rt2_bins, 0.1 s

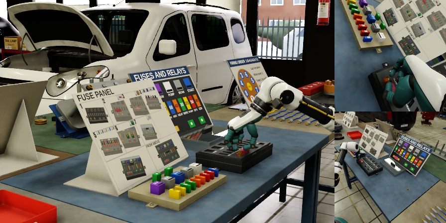R 570 -277 60, 0 -1 -100, 99 -15 0, 6, tips 18 31 106, 19 63 108, 6 43 71, -10 41 63, -21 39 55. Base. Camera 1089 1041 457, -21 -96 -19, -98 21 1

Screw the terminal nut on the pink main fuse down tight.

0 128 128 128 127 128 171 238 128 128 128 128 128 128 128 128 128 128 128 129 128 128 128 128 128 128
